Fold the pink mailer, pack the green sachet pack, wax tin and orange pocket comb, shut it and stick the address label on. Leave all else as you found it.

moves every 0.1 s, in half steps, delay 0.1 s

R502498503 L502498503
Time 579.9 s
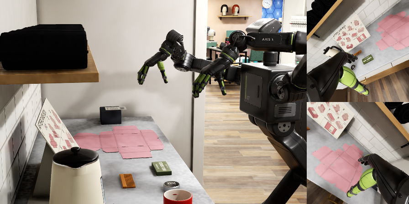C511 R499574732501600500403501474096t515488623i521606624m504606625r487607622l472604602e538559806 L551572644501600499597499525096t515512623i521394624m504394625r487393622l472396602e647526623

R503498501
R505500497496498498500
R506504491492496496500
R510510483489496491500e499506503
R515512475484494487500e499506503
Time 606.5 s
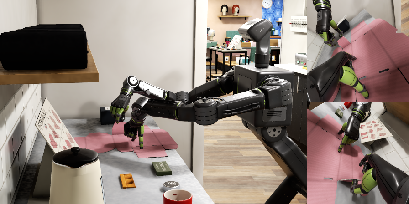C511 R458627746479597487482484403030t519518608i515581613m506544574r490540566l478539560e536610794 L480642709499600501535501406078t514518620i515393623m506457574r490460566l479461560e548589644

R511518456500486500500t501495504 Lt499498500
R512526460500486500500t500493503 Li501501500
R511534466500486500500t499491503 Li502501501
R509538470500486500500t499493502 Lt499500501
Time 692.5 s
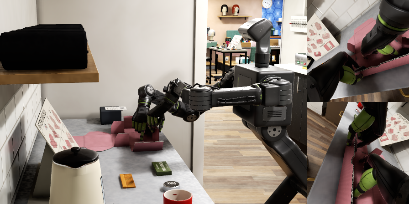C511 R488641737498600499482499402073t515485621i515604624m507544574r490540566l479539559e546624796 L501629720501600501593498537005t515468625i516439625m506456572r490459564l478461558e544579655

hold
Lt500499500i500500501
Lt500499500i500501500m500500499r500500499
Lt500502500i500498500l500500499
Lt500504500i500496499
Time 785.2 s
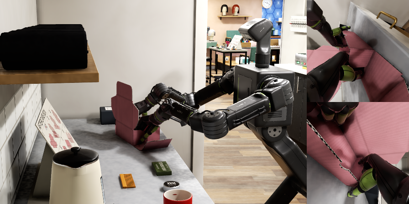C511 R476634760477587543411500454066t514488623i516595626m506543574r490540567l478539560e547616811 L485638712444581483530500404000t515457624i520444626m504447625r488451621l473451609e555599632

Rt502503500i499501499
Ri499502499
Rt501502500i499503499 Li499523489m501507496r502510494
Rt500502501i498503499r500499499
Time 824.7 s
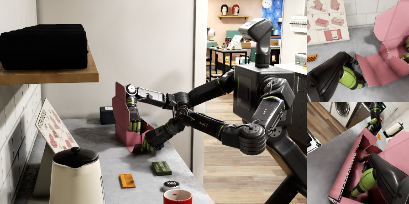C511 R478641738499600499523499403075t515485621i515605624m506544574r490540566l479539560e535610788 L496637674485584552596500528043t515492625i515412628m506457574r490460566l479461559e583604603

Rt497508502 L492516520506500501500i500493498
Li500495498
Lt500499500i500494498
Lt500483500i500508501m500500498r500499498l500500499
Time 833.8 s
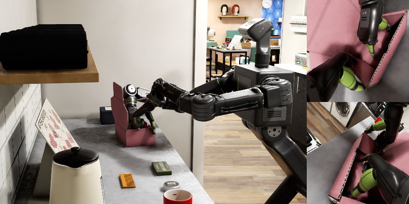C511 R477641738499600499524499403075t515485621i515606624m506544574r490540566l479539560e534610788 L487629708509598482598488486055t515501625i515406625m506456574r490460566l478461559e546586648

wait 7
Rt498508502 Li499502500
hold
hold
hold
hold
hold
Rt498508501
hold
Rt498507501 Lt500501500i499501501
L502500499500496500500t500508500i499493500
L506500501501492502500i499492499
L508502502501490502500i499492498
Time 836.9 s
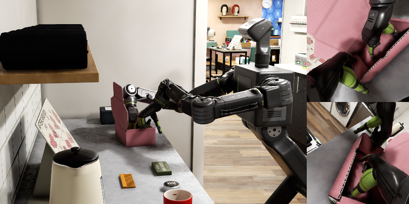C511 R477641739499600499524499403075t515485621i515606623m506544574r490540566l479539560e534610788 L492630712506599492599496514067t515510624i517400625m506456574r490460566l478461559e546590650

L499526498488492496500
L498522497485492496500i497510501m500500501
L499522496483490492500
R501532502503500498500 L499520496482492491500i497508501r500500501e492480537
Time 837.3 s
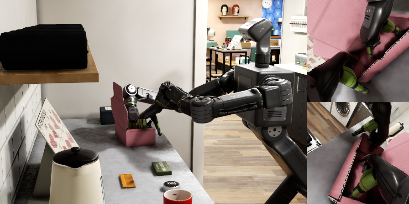C511 R478641739499600499524499403075t514485621i515606623m506544574r490540566l479539560e534610788 L492632712506599485598497519065t515510624i517404626m506456574r490460566l478461559e546590654

L499518496482494491500i497507501e492472534
L499518496482494491500i497507501e495478535
L501518497479494490500r499500501
Rt498508502 L501518497478494489500i497506500m499500501
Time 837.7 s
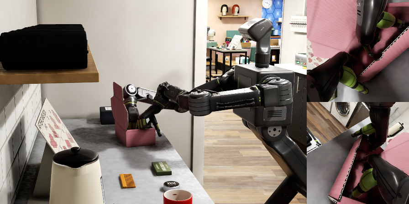C511 R477641738499600499523499403075t515485621i515606623m506544574r490540566l479539560e535610788 L492633712510595471597497524063t515510624i516406627m506457574r491460565l478461559e544584662

L499520498476492490500i497505500
L499520498480494492500i497504500
L501522497i495504500
L499524496495498493500m501500499
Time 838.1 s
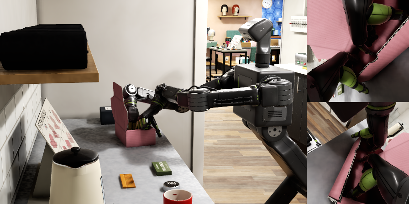C511 R478641738499600499523499403075t514485621i515605624m506544574r490540566l479539560e535610788 L492633711515589457596497528063t515510624i518407627m505457575r490460566l478461560e544583671

L499528496495498493500i494504500
Rt499508501
Rt499507501 L501528497497498492500i493503500
hold
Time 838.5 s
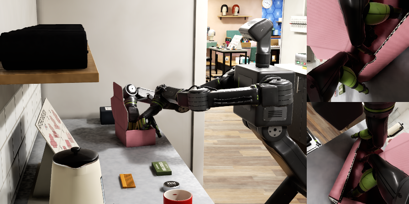C511 R478641738499600499523499403075t514485621i514605623m506544574r490540566l479539560e535610788 L492634711515588456596498528062t515510624i518408627m506457574r491460566l478461560e544583672

Li492503499
Ri503486504 Li492502499r498501501
Li491501499
Rt500508502
hold
Li490500498
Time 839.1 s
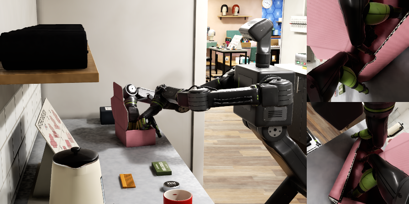C511 R478641738499600499523499403075t514485621i515605624m506544574r490540566l479539560e535610788 L492634711515588456596498528062t515510624i518408627m506457574r490460566l478461560e544583672

hold
Li489499498
hold
Rt500508502 L499528496i488499498
Ri503486504 L499526496
L502506499503500493500t500503499i487496497
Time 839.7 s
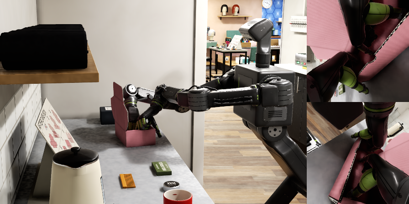C511 R478641738499600499523499403075t514485621i515605624m506544574r490540566l479539560e535610788 L492634711515588456596498528063t515510624i518407627m506457574r490460566l478461560e544583672

Rt501507501 L505480504511500495500i486496497r498501500
L505458504516500499500e496474476
L504440502518500502500i493500498e495450472
Re506512498 L506436508518502502500i496499499r501500499e498440475
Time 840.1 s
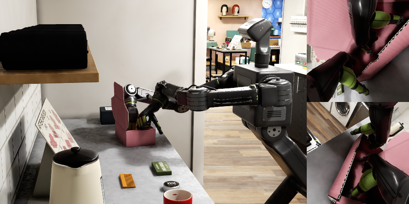C511 R477641738499600499523499403074t516486621i517606624m506544574r490540566l479539560e534610788 L493629713515592463596495527068t515512623i511402625m506457574r489460567l478461560e544581668

Rt498507501 L507438510518504502500i502494499e500446476
L505460507513502501500i504494499e502466482
L501484502r501499500e501490494
Ri501486503 Li503498500
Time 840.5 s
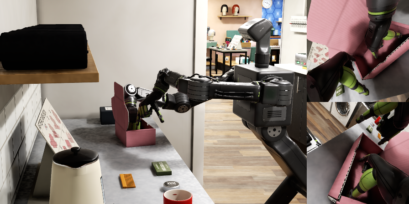C511 R477641738499600499523499403074t516486621i516606624m506544574r490540566l479539560e534610788 L494618715513596475597494524071t515512623i512396624m506457574r490460566l478461560e544570663

hold
L499502498
Rt498507502
hold
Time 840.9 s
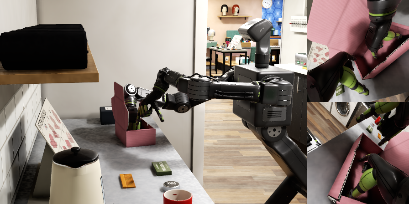C511 R477641738499600499524499403075t515485621i516606623m506544574r490540566l479539560e534610788 L494617715513596475597493524072t516512623i515395624m506457574r490460566l478461560e544570663

Ri500485504 L499502496
hold
Rt497508502
hold
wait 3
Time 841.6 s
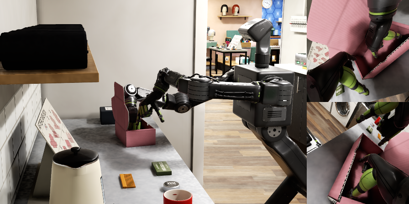C511 R477641738499600499524499403074t515485622i515605624m506544574r490540566l479539560e534610788 L494618714513596475597493524072t516512623i515395624m506457574r490460566l478461560e544570663

Rt498507501
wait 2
R502532503t498508501
hold
L499492491504502502500e502490482
L501464470514506507500e507468439
L506440448524508510500e516462402
L506430438528510512500e523474392
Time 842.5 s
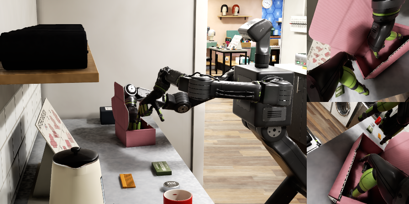C511 R477641739499600499524500403074t515486621i515606624m506544574r490540566l479539560e534610788 L494614712510597479597495522072t516512623i515395624m506457574r490460566l478461560e544567657

L504432439526510514500e529490398
L503432440526510514500e534500404
L494436441528510510500e535512413
L472452441527510501500e529514436
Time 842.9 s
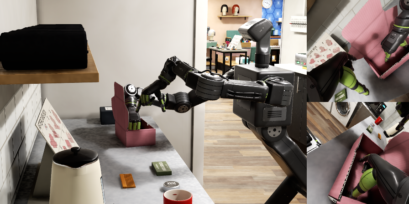C511 R477641739499600499524499403074t515486621i515606624m506544574r490540566l479539560e534610788 L495599700498600499599502514072t516512623i515395624m506457574r490460566l478461560e551564634

L448468446525508490500
L432490454522508483500
L435514469518506480500
Rt498508502 L461540485513502484500
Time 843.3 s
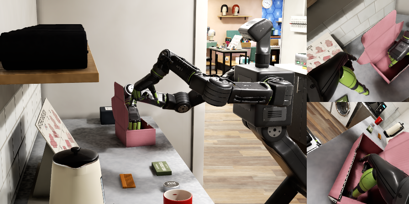C511 R477641739499600499524499403074t515486621i515606624m506544574r490540566l479539560e535610788 L486592688504598518600494507072t516512623i515395624m506457574r490460566l478461560e555567626

L486556500508500490500
L495564503507500493500
L505556507505500494500
L523534513
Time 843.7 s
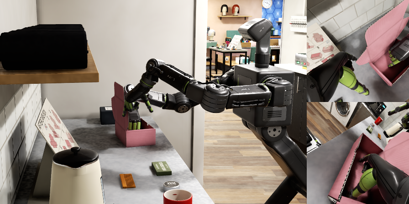C511 R477641738499600499524499403074t515485621i515605624m506544574r490540566l479539560e535610788 L481603687514596526599484505072t516512623i515395624m506457574r490460566l478461560e553574627

L540512519e511500480
Re504510499 L546504522498500501500e510496483
L546504524498500504500
L541508535494500509500
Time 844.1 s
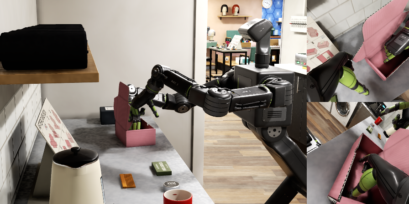C511 R477641738499600499524499403074t515485621i515605624m506544574r490540566l479539560e534610788 L488607691515595526599484505072t516512623i515394624m506457574r490460566l478461560e555576624

L531508542490500514500
L519506545486502522500
L504504545484502526500
Rt498508501 L495504542483500528500i501501500
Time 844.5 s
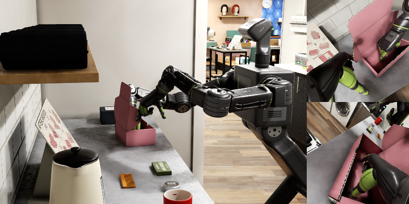C511 R477641738499600499524499403074t515485621i515605624m506544574r490540566l479539560e534610788 L495609698504598520600495506072t516512623i514394623m506457574r490460566l478461560e555576625

L488504540483500528500
L483504538483500528500
L476506536485498527500i502496499
L469510536486498529500i502494498e480498542
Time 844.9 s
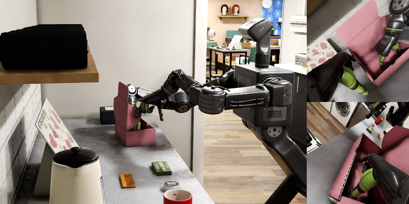C511 R477641738499600499524499403074t515486621i515605624m506544574r490540566l479539560e534610788 L492610707481598506598519506070t516512623i514399625m506457574r490460566l478461560e550576634

L465514534488498528500i503494498
Rt498508502 L464514529492500520500i503494498
L463514523498500511500
L460512515499500506500i502493497
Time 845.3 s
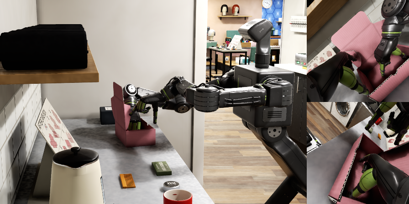C511 R477641738499600499524499403074t515486621i515605624m506544574r490540566l479539560e534610788 L485612713465594498594535505070t515512623i515398625m506457574r490460566l478461560e547576641

L465508509
L479504502i501494497
L493502500i500494497
hold
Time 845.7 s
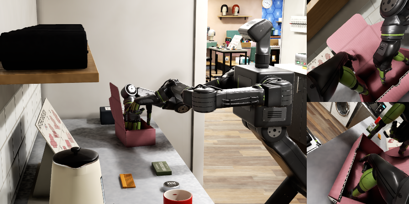C511 R477641738499600499524499403074t515486621i515605624m506544574r490540566l479539560e534610788 L479614715463593498593537505071t515512623i517396624m506457574r490460566l478461560e546578645

Li499493497
hold
Li499493497
Ri502486503
L504498499
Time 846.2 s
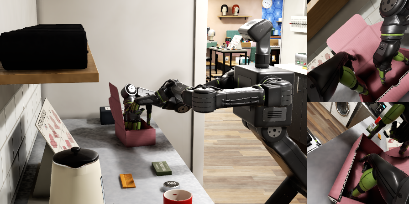C511 R477641738499600499524499403074t515486622i515605624m506544574r490540566l479539560e534610788 L479614715463593498593537505072t516512623i516395624m506457574r490460566l478461560e546578645

L528494505
L548490511e501490497
L558490514e501488494
L557484512i500497498e499486498
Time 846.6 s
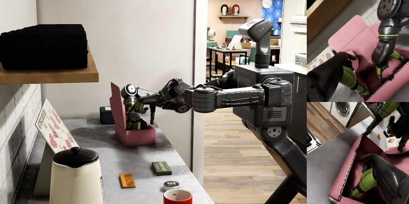C511 R477641738499600499523499403074t515486622i515605623m506544574r490540566l479539560e534610788 L485613716463593498593538505073t516512623i515392623m506457574r490460566l478461560e546577644

L554468512500498493500i500498499e499468506
L547448509501496487500i500500499e498454508
Rt498507501 L541432506500494483500i500501500
L532438505500492483500
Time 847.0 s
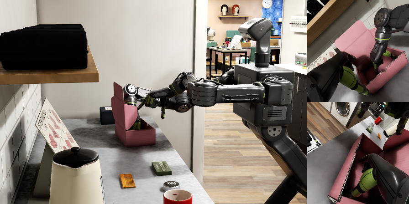C511 R477641738499600499523499403074t515486622i516605623m506544574r490540566l479539560e535609788 L496606719466594498594534507072t516512623i515394623m506457574r490460566l478461560e546571645

L517462503500496490500
Ri501486504 Li500497499
Rt498507502 L497500499501500497500
L497500499
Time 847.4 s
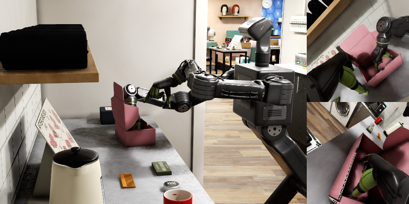C511 R477641738499600499523499403074t515486621i515606623m506544574r490540566l479539560e535609788 L501597719474596497596527510070t516512623i515398625m506457574r490460566l478461560e546566647

hold
hold
Rt498508501
Rt498507501 L497498499
L496498501
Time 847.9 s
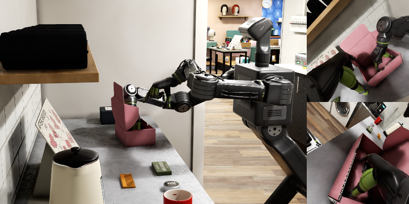C511 R477641738499600499523499403074t515486622i515605624m506544574r490540566l479539560e535609788 L501597719474597498596526510071t515512623i515396624m506457574r490460566l478461560e546566647

Rt498508501
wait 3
Rt498507502
hold
hold
Rt498508502
hold
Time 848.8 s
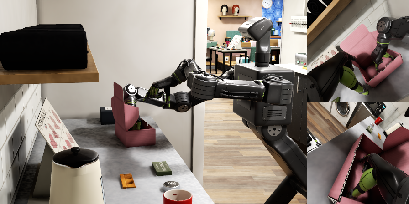C511 R477641738499600499523499403074t515485621i515605624m506544574r490540566l479539560e535609788 L501597719474597498596526510071t515512623i515396624m506457574r490460566l478461560e546566647

hold
Rt498507501
hold
hold
Ri501486503
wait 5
R502496503503504498500
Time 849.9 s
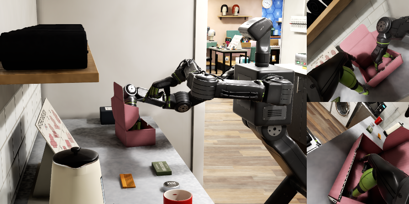C511 R477641738499600499523499403074t515486621i515605623m506544574r490540566l479539560e535609788 L501597719474597498596526510071t515512623i515396624m506457574r490460566l478461560e546566647

R503458505503508498500
R501424504502510499500t500501501
R504406502501508502500t502497501i500507499
R507406507499512503500t502496500i499513497
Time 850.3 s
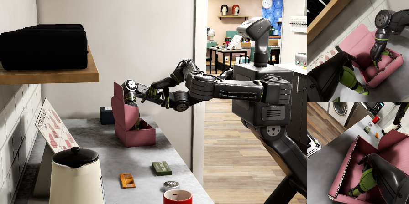C511 R477633739501600500519500402061t513492623i516592627m506544574r490540566l479539560e534607789 L500598719475597497596525510071t515512623i515396624m506457574r490460566l478461560e546566647

R503412512498518501500i499511497 L506498498500502500500
R499428520497524499500i499506498 L497502502497514495500
R495444525496528501500 L488506503492526488500
R494456531494530502500i500501500 L485506506491530487500
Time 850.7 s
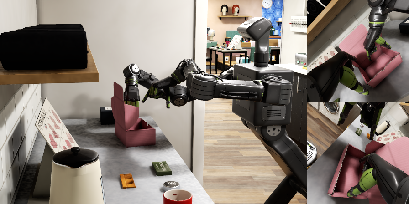C511 R477613743499600499503499400072t515488623i515605624m506544574r490540566l479539560e532601794 L500598720477597497597523502071t515512623i515396624m506457574r490460566l478461560e546566646

R497464531494530502500 L487506506491532487500
R498468533494530502500 L489506505492534488500
R497468531494530502500 L489508505492534488500
R497468531494532502500 L487510506492532488500
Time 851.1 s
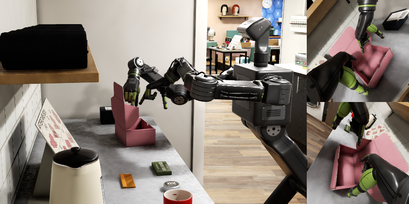C511 R475606750498600495483495402072t515488623i515606624m506544574r490540566l479539560e534601799 L497599722485599495597513480071t515512623i515396624m506457574r490460566l478461560e547567645

R498470533496532501500 L486512507492534491500
R497470531496530501500 L487516506491534494500e500504500
R497470531496530501500 L489520505492534496500
R497472531496532501500 L489520505494534499500
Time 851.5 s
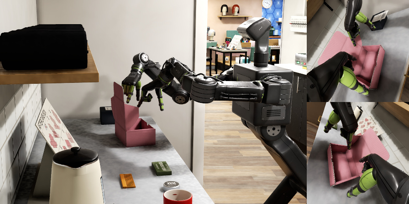C511 R474600757496600492460491409072t515488623i515606624m506544574r490540566l479539560e536601804 L494603723491599491589504455071t515512623i515396624m506457574r490460566l478461560e546568645

R496474529494532499500 L490524507494536502500
R496478527496530498500 L489526505493536505500
R495482525497530495500 L489530505496536505500
R496484522498530494500 L489530505496534505500
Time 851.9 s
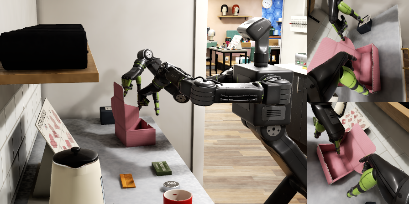C511 R472595764494599490439488422072t515488623i515606624m506544574r490540566l479539560e538600809 L491608725488599488574501433071t515512623i515396624m506457574r490460566l478461560e546571645

R495486521499530491500 L489532505495534506500
R491488518499530488500 L489536505495536506500
R482490517498528487500 L488546503495534506500
R466492511498522482500 L486564497498522504500e502534503
